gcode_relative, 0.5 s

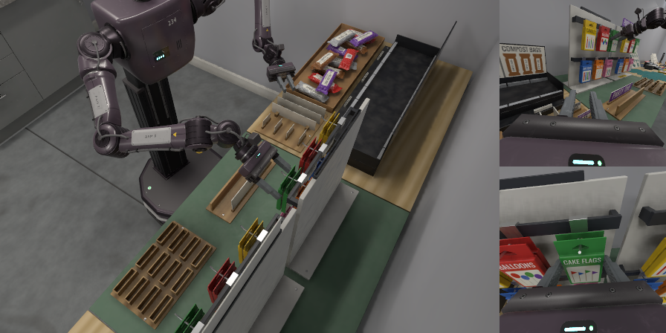R 777 -117 330, 89 16 -42, 18 -98 0, 76. L 434 326 179, 87 -50 -6, -50 -87 0, 26. Base. Camera 1084 -567 1153, -41 42 -81, 72 69 0

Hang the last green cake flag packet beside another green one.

T1 G91 G1 X1.3 Y0.1 Z-0.7 A0.0 B0.0 C0.0 S74.0
